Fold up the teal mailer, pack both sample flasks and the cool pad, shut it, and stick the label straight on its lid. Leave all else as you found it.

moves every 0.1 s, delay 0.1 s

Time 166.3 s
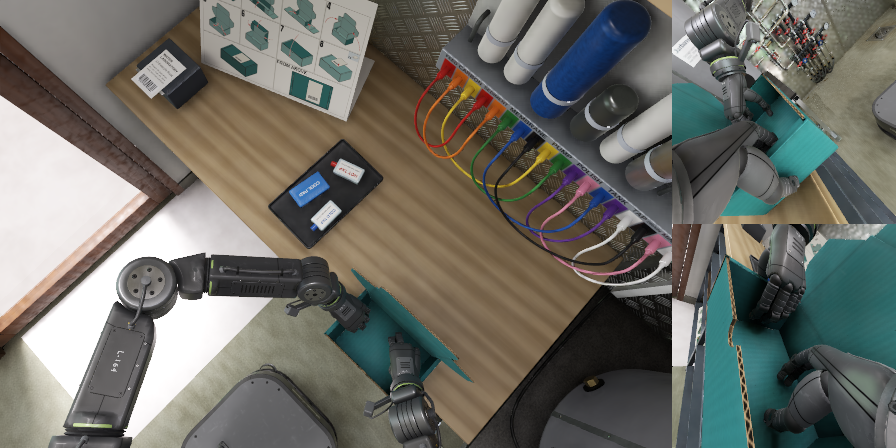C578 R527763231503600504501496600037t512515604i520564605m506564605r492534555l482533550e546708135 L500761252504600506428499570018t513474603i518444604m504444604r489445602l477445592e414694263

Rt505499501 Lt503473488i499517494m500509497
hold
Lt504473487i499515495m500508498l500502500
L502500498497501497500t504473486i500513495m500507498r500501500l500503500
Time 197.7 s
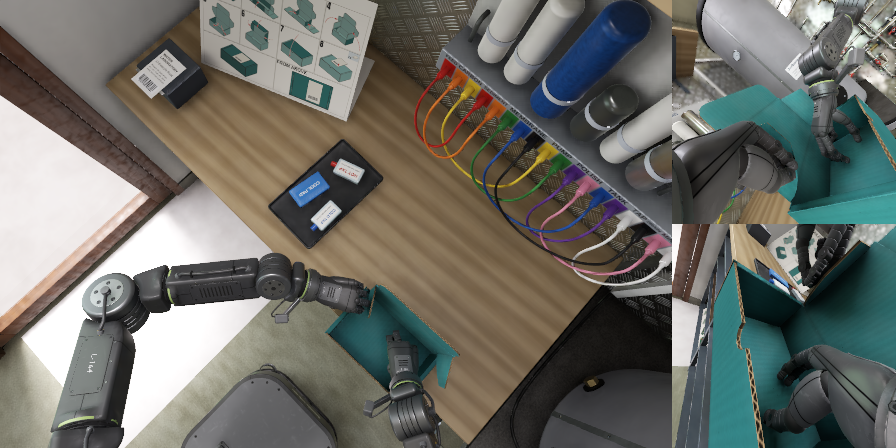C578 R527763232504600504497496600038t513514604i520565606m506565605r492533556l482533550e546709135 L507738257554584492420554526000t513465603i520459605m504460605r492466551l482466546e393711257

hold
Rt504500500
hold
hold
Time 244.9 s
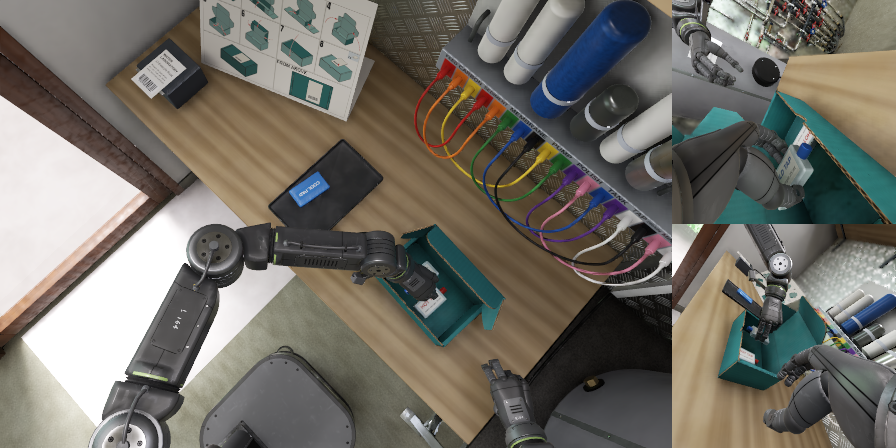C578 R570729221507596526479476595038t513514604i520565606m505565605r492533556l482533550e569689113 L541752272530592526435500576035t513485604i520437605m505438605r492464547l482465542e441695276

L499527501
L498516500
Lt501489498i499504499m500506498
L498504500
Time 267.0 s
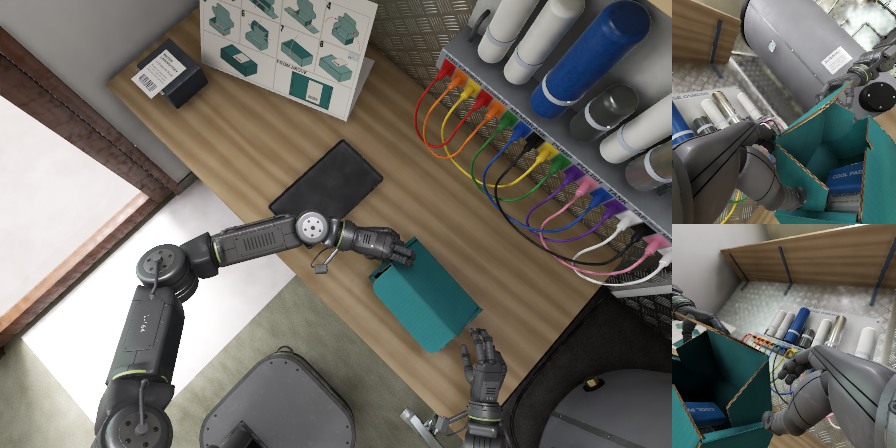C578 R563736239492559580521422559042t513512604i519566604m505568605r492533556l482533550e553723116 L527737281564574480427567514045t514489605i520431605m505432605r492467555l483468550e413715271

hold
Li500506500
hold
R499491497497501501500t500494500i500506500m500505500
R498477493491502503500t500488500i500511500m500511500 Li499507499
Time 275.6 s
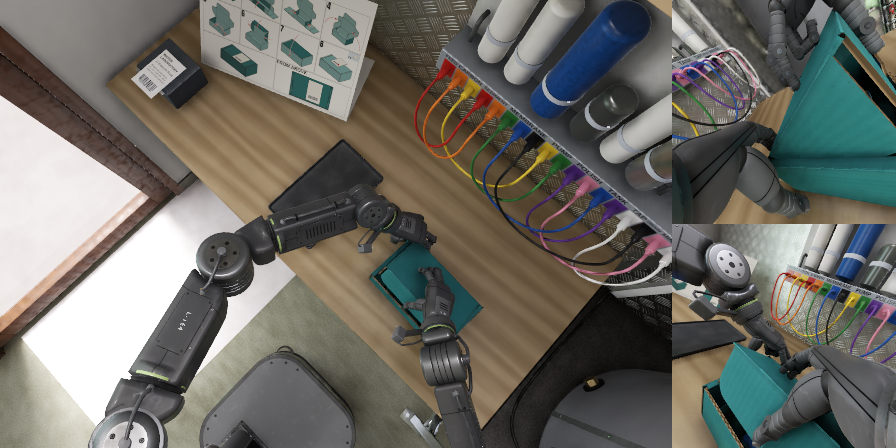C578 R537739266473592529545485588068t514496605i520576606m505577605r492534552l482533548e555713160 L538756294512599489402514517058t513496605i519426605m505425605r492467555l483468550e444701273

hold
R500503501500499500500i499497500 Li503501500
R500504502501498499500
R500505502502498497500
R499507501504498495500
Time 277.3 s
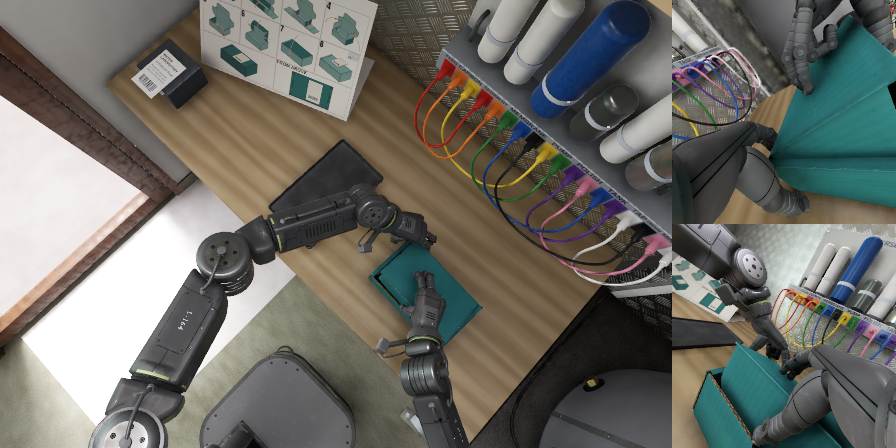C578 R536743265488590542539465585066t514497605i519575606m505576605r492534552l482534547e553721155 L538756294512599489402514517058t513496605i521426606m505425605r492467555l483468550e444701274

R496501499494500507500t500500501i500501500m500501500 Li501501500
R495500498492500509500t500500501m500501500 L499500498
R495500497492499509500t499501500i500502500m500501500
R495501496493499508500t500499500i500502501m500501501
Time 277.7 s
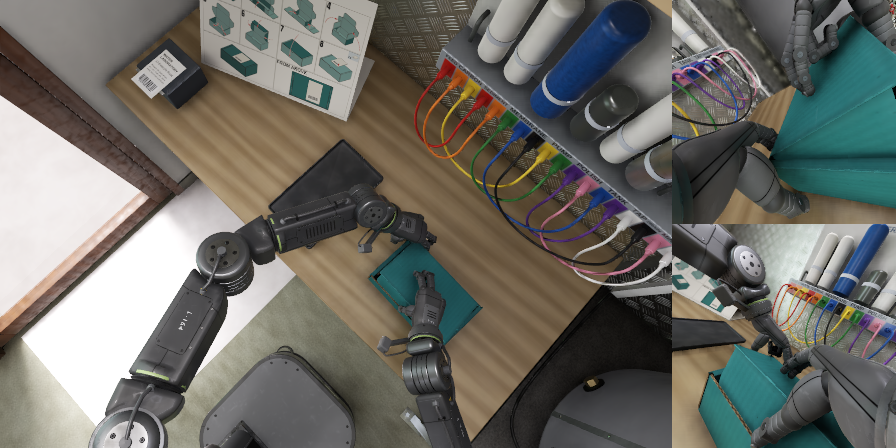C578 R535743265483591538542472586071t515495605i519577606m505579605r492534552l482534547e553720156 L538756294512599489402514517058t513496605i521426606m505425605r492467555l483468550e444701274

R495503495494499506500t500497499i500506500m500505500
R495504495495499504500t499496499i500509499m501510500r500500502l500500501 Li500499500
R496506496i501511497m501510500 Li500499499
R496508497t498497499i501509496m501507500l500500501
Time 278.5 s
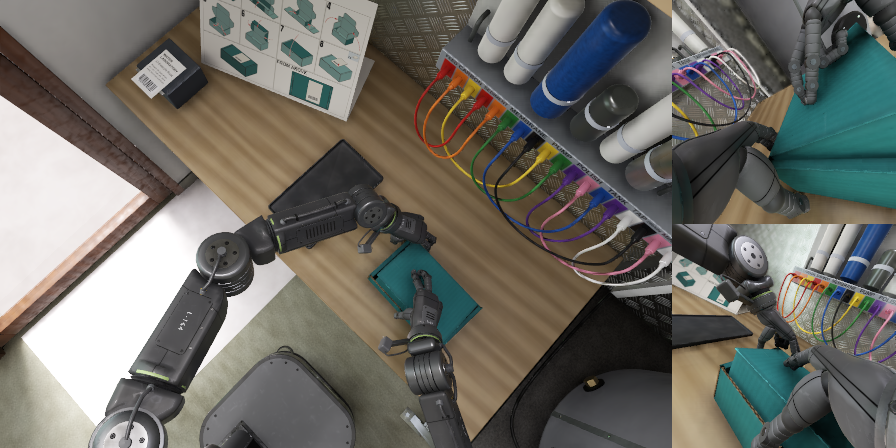C578 R533745263477592532543480588081t513490603i520590604m506595604r492534555l481534548e553719156 L538756293512599489403514517058t513496605i520425605m505425605r492467555l483468550e444701273

R498509499i500499501m499495502r500500501l501499502
R498508499m499494502 Li500500501
R499507500m499493501r500500499
R499506499m498492502
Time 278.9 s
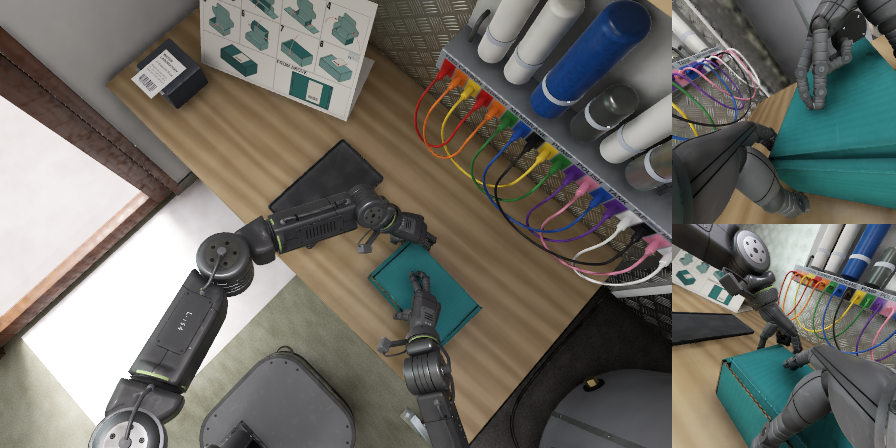C578 R533748263477592532543480588081t513489603i520588605m506595605r492534557l482533550e553720155 L538756293512599489403514517058t513496605i520425605m505425605r492467555l483468550e444701273

Rm498491502
Rm498491502
Rm498490502
Rm498489502
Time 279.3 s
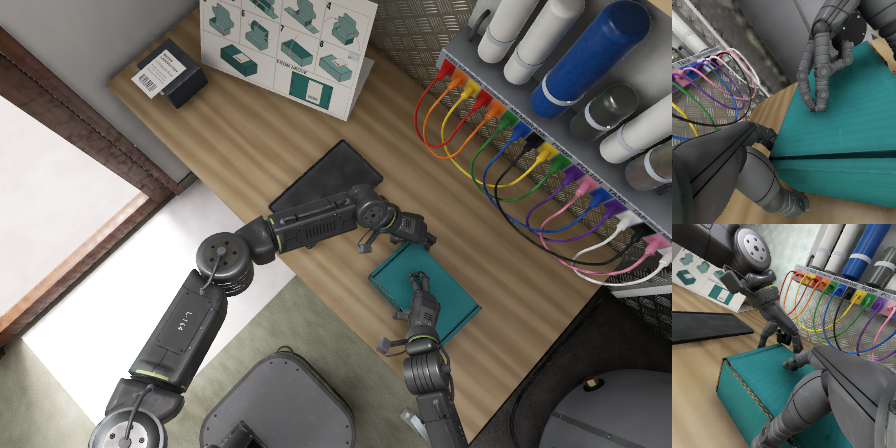C578 R533748263477592533543479588081t513489603i520587605m506594605r492534556l482533550e553721155 L538756293512599489403514517058t513496605i520425606m505425605r492467555l483468550e444701273

Rm498488502
Rm498487502
R498501499t500502500i500498500m498488501 L500498499t500498500m500502500
R497494497t500507501i500492500m499487501e504494502 L500492503t500492500i500506500m500508500
R496485496t500512501i500489500m499484501 L499484507t500488500i500510500m500512500
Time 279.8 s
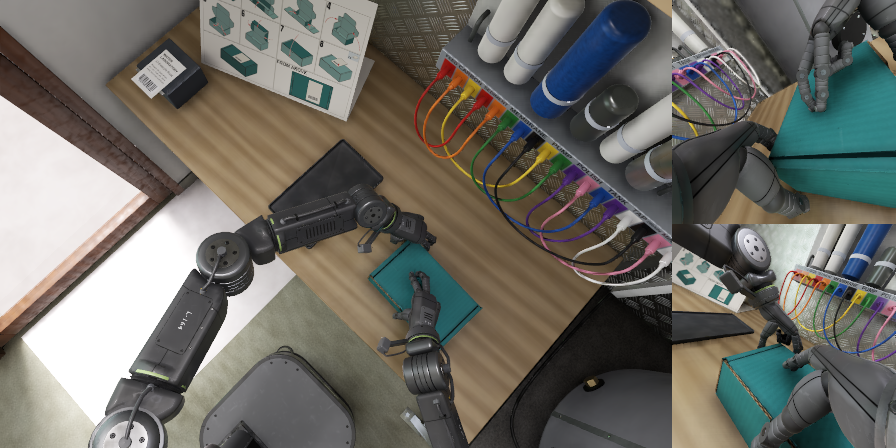C578 R533748263477592533543479588081t513490603i520586605m506593604r492534556l482533550e553721155 L538756294512599489403514517058t513496605i520425606m505426605r492467555l483468550e444701273

R499472492t500515501m500486501 L495470512t500489500i500510500m500511500
R503461489499499500500t500513500i500491499m500488500 L489458515t500497500m500505500
R511465486499494497500t500512500i500488500m500488500 L482449515t500497500i500505500m500503500e482474512
R519475485498488493500t500506500m500488500 L478446514500500499500t500499500e478473513
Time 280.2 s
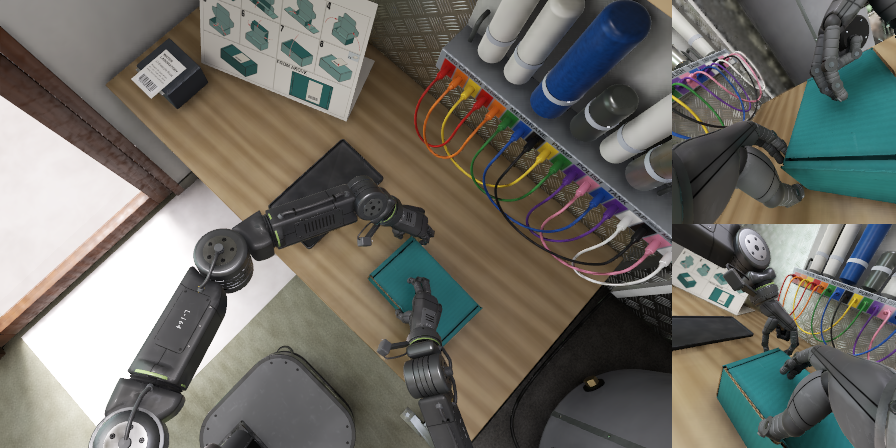C578 R532742261477592532543481588057t513506605i520574605m505576605r492534556l482533550e555718155 L537749297512599489403514517035t513484605i520436606m505438605r492467555l483468550e443698275

R526487485498482490500t500505500i500495500m500495500 L482457507501498493500t500493499i500505499m500504499r500499499l500500499
R530493485498479488500t499500500i501500500m500498500 L489472499501495486500t500499500i500501500m500501500r500499500l500499500
R531495485498479488500t500510499i500495500m500496499r500500499l500500499 L495485492501493479500t500499500
R531495484498479488500t500501500i500499500m500498500 L498492488501492476500t500501500i500499500r500500501
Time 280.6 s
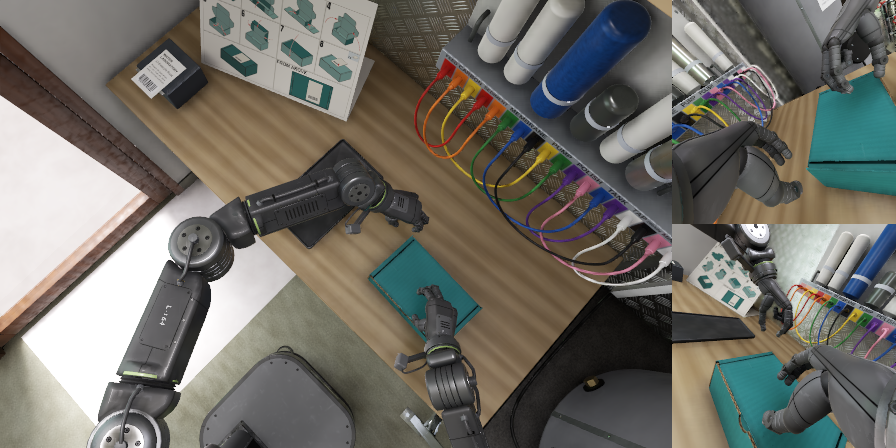C578 R539736257480594526527480594040t513513605i520565605m505566605r492534556l482533550e561710151 L532735300518598490403519516028t513481604i520441605m505441605r492466555l482467550e435692279

R531495484497479488500t501508499i500495499m500495499 L500494487501491474500m500499500
R531495484497478487500t500498500i500501500m500500501 L501497487501491474500l500501500
R532495484497478487500m500501500l500500501 L501500487501491474500
R531496484498478487500 L501502487501491474500
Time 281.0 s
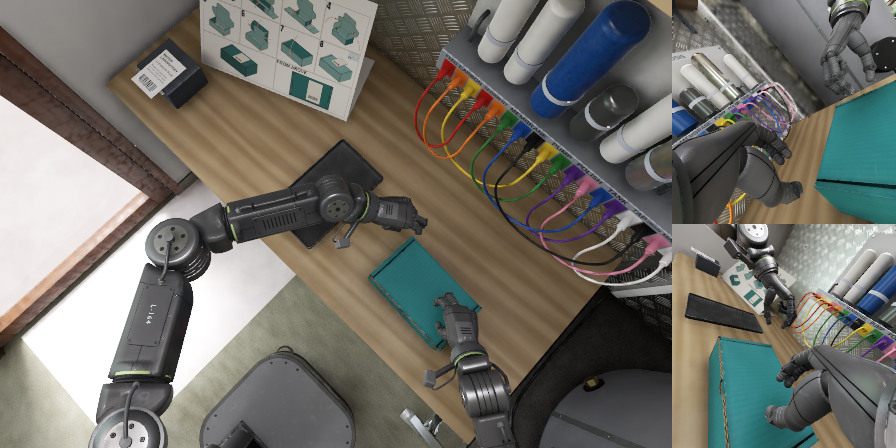C578 R549735252488597520502480598030t513519604i520561605m505562605r492534555l482533549e565703146 L533733297543590494410544508030t513482604i520440605m505440605r492466556l482467550e423698279

R531496484498478488500i500501500 L502504486501491474500
R530496484498478488500 L502505486502491474500
R530496484498478488500 L502507486502491474500
R531496484498478487500r500500501 L502507487502490474500
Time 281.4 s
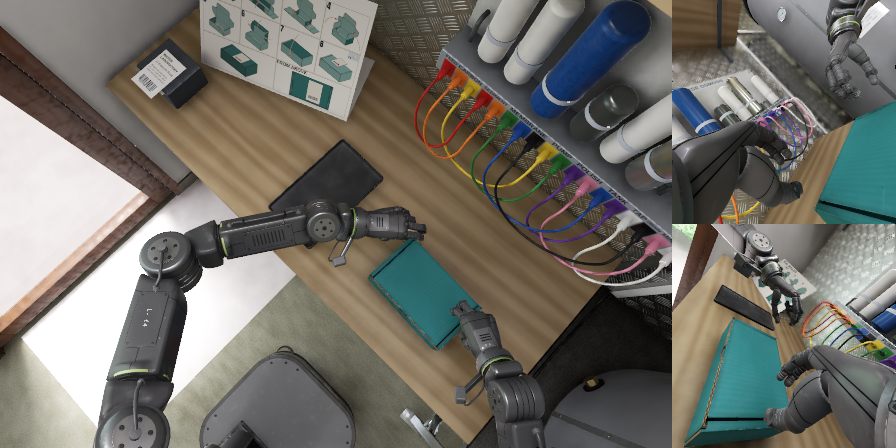C578 R559734247496599515477484596036t513515604i520563605m505564605r492534555l482533550e567699144 L534733293566575500425566501030t513482604i520440605m505439605r492466556l482468550e417710274

R530496484498478487500 L501509489501490474500
R529496484497479487500 L500509490501490474500
R522496488498484491500 L498509493500492480500
Re501494503 L497507496500494488500
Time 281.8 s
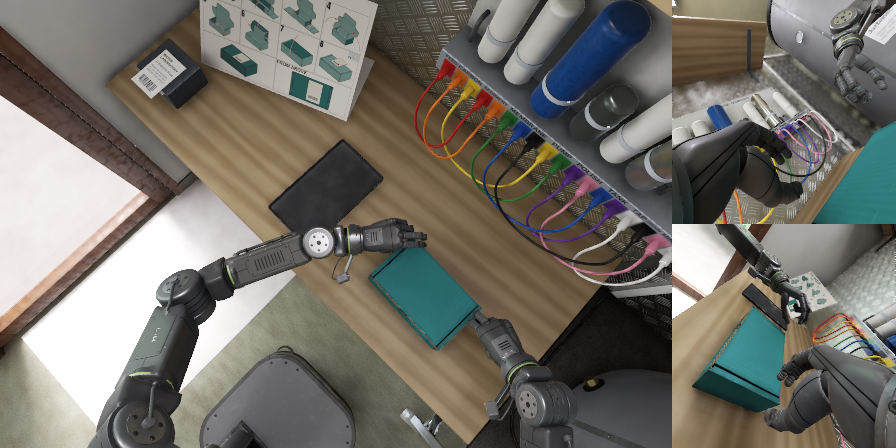C578 R569733242506599513454491588036t513515604i520563605m505564605r492534556l482533550e568697144 L536734289584554507446584497030t513482604i520440605m505439605r492466556l482468550e419732257

hold
hold
hold
R499499499500500499500
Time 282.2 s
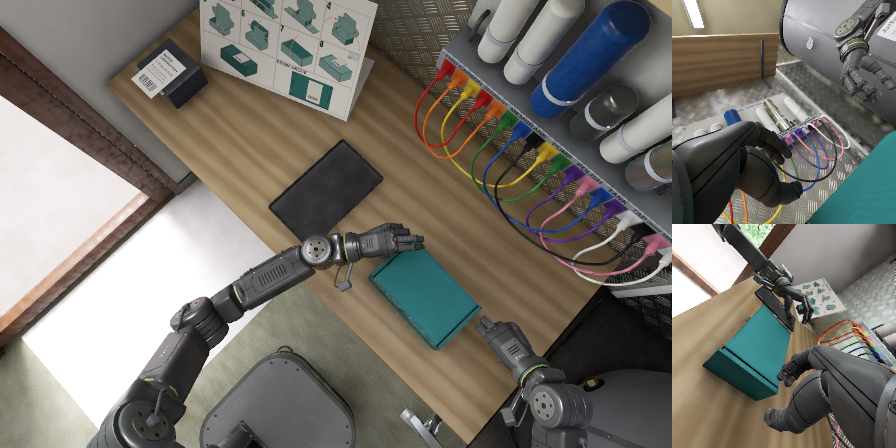C578 R572733240509599513447494584036t513515604i520563605m505564605r492534556l482533550e568695144 L536736289588546512455589494030t513482604i520440605m505439605r492466556l482468550e422740247

hold
hold
hold
B501504506
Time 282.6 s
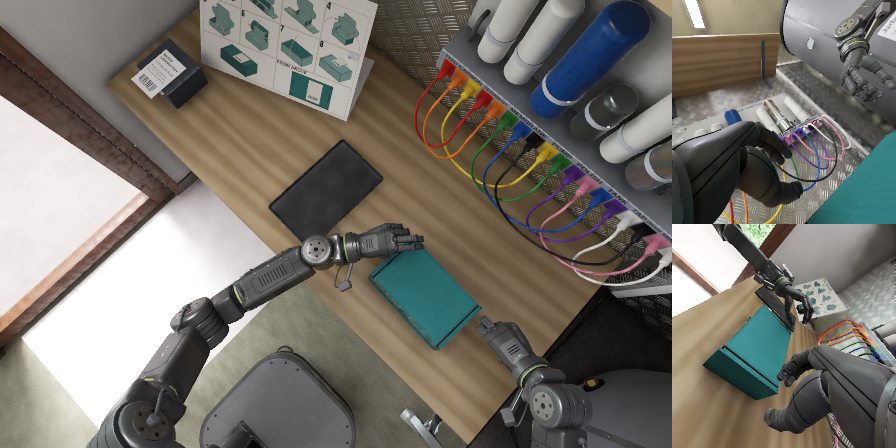C578 R572733240510599513447495584036t512515604i520563605m505564605r492534556l482533550e568695144 L536736289588546512455589494030t513482604i520440605m505439605r492466556l482468550e423740247

B504513517
B506524530
L497501504 B508535542
B510544554
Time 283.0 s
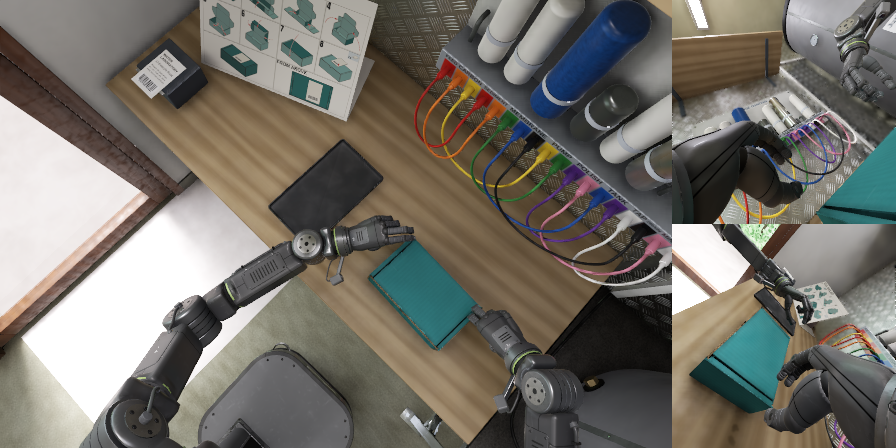C578 R567733249509599514443494582036t512515604i520563605m505564605r492534556l482533550e566695154 L528735296587546516455589492030t513482604i520440605m505439605r492466556l482468550e416740250

B512551564
B512556571
B512560576
B513563579
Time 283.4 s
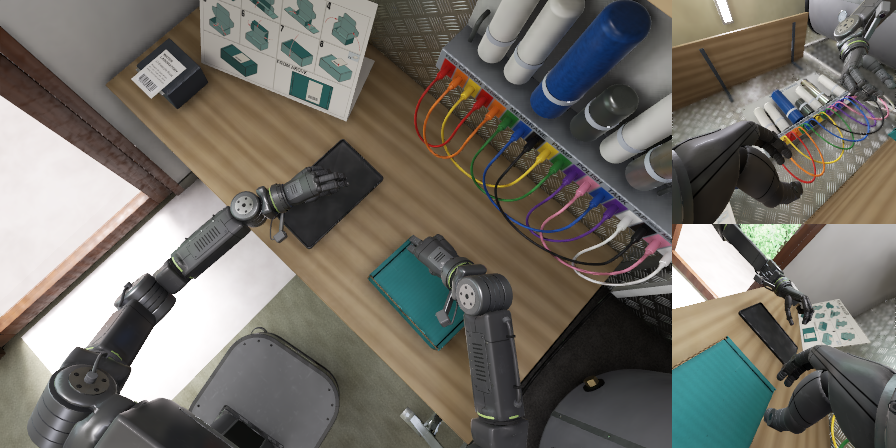C578 R536733287507599515429494571036t512515604i520563605m505564605r492534556l482533550e553695192 L490736326584546531457589484030t513482604i520440605m505439605r492466556l482468550e388740260

B513564580
L498499499 B513562578
B512559574
B512553567
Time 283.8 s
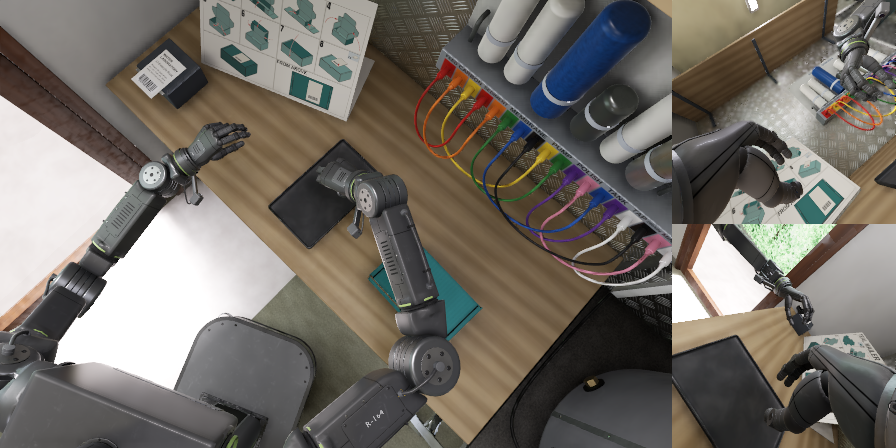C578 R488732324503599516415494553036t512515604i520563605m505564605r492534556l482533550e526695237 L435735352574545549462589475030t513482604i520440605m505439605r492466556l482468550e351740266

B511546558
B509538548
B506528536
B504518523
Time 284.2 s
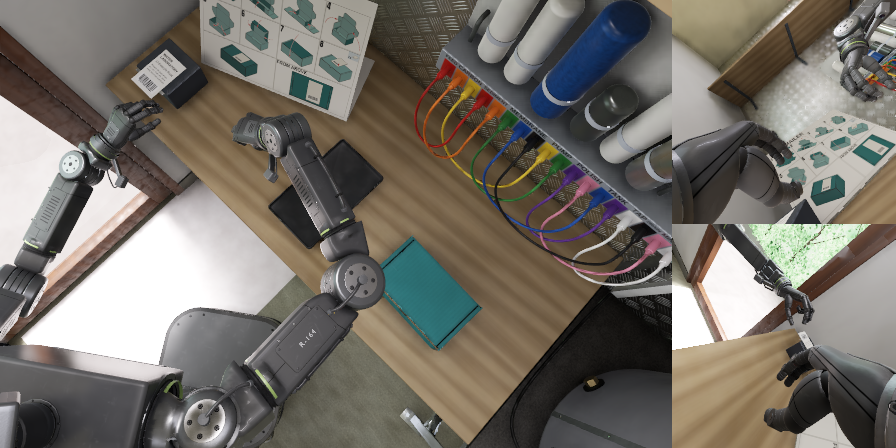C578 R446732347501599516407495537036t512515604i520563605m505564605r492534556l482533550e498695267 L388735365565545561467589469030t513482604i520440605m505439605r492466556l482468550e321740265

hold
hold
hold
hold
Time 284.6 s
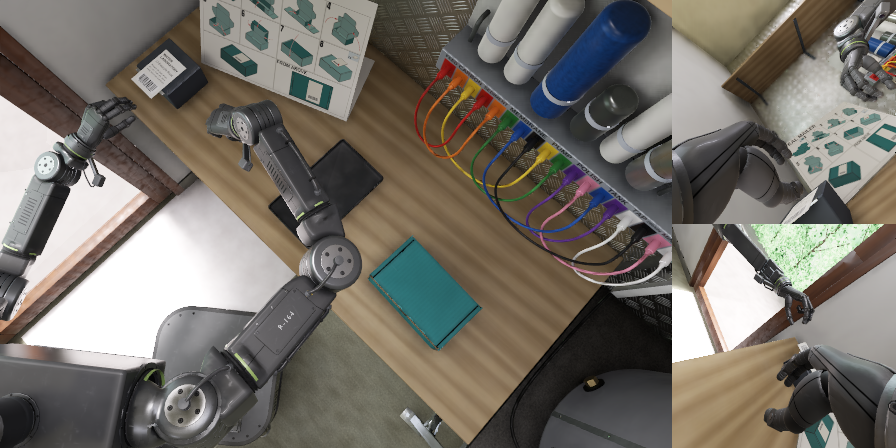C578 R436732350500599517406495534036t512515604i520563605m505564605r492534556l482533550e491695273 L377735366562545564468589468030t513482604i520440605m505439605r492466556l482468550e315740264

hold
hold
hold
hold
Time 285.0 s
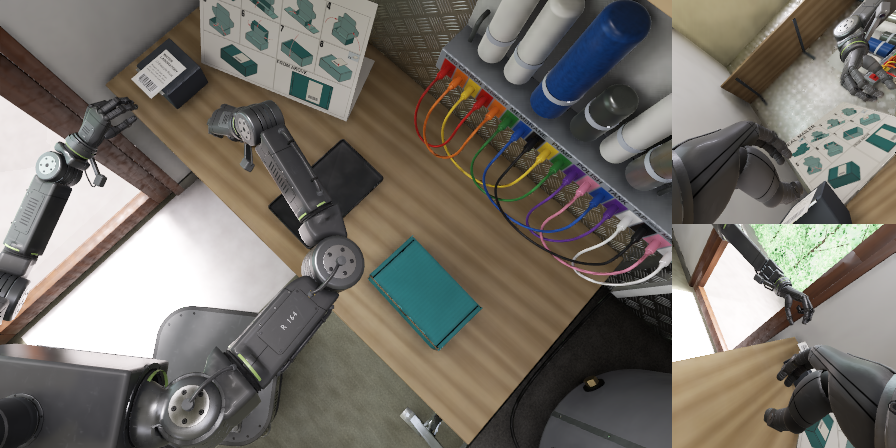C578 R436732350500599517406495534036t512515604i520563605m505564605r492534556l482533550e491695273 L378735366562545564468589468030t513482604i520440605m505439605r492466556l482468550e315740264

L489510511
L477518522
L468525531
L467528534500499500500
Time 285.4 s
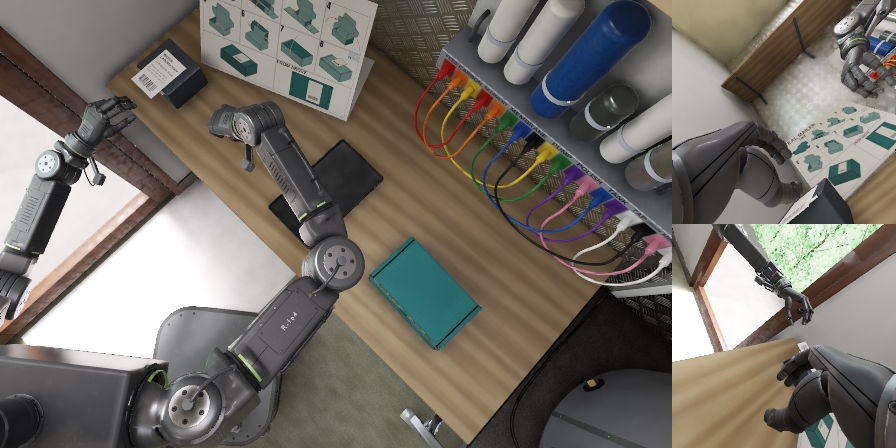C578 R436732350500599517406494534036t512515604i520563605m505564605r492534556l482533550e491695273 L375737368562545564468589468030t513482604i520440605m505439605r492466556l482468550e316740265

L480530536
R499501501 L494529536
L503522527
L504513517
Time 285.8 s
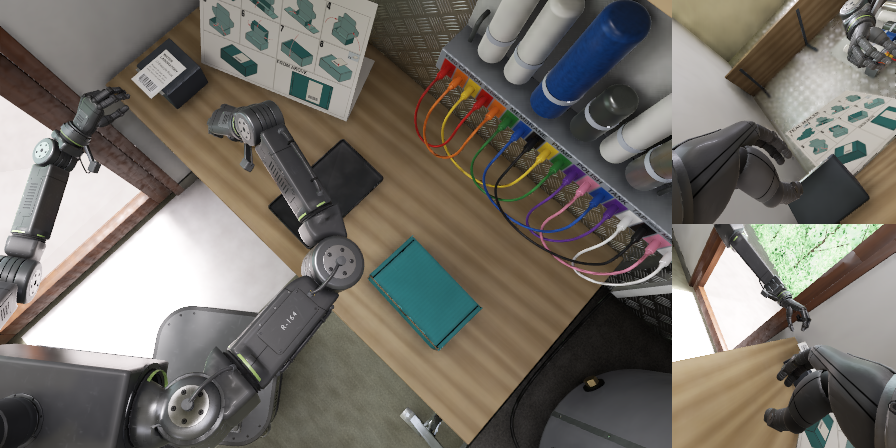C578 R436732350500599517406494534036t512515604i520563605m505564605r492534556l482533550e491695273 L368745379562545564469589468030t513482604i520440605m505439605r492466556l482468550e323737273

hold
L500503503
hold
hold
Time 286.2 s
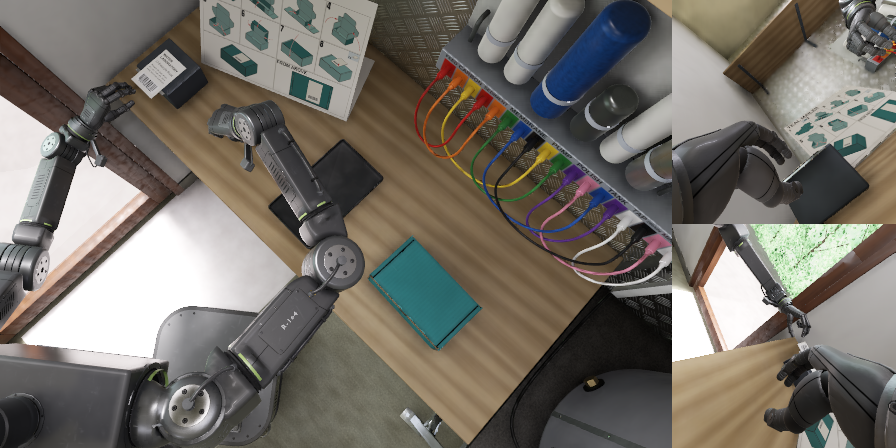C578 R436732350500599517406494534036t512515604i520563605m505564605r492534556l482533550e491695273 L369748382562545564468589468030t513482604i520440605m505439605r492466556l482468550e327734278

hold
hold
L499502502
L499504503
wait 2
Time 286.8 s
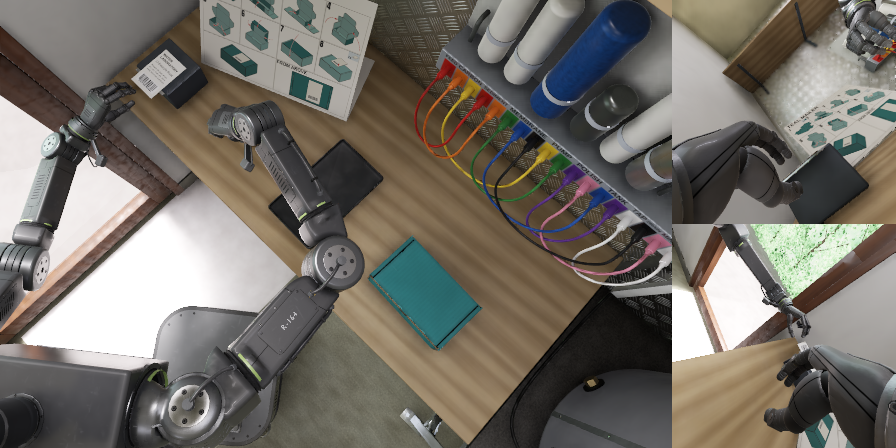C578 R436732350500599517406494534036t512515604i520563605m505564605r492534556l482533550e491695273 L369748383562545564468589467030t513482604i520440605m505439605r492466556l482468550e327734278

hold
hold
L505502510
L512503517
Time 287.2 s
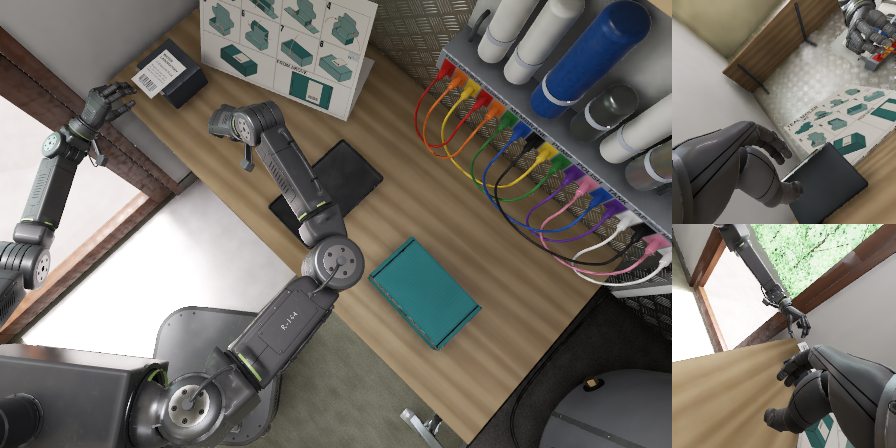C578 R436732350500599517406494534036t512515604i520563605m505564605r492534556l482533550e491695273 L370749383562545564468589467030t513482604i520440605m505439605r492466556l482468550e328733279

L517503521
L518502520
L514502515
L509501511
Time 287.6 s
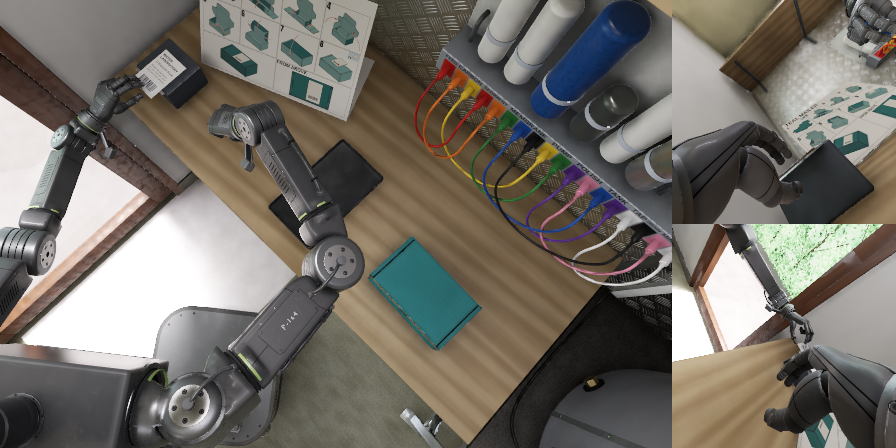C578 R436732350500599517406494534036t512515604i520563605m505564605r492534556l482533550e491695273 L374749388562545564469589468030t513482604i520440605m505439605r492466556l482468550e333728285

hold
hold
hold
L500502502
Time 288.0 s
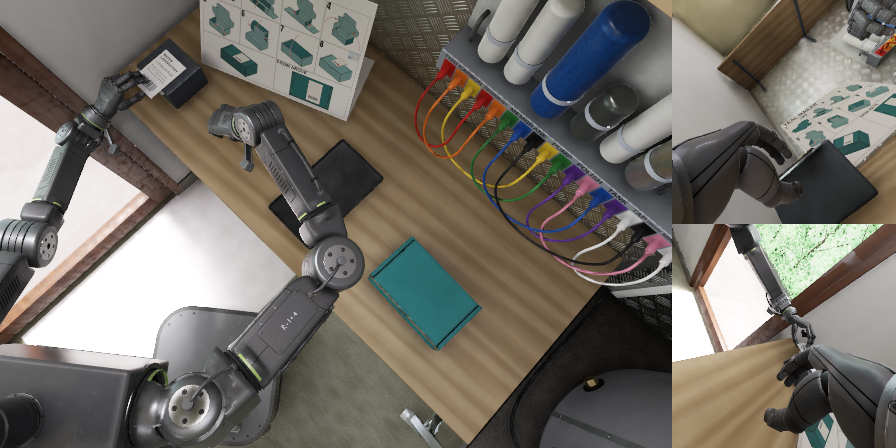C578 R436732350500599517406494534036t512515604i520563605m505564605r492534556l482533550e491695273 L376749390562545564468589467030t513482604i520440605m505439605r492466556l482468550e335724289

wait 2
Lt500498500i500503500m500503500
Lt500495500i500505500m500505500
Li500505500m500505500
Lt500496500i500505500m500505500
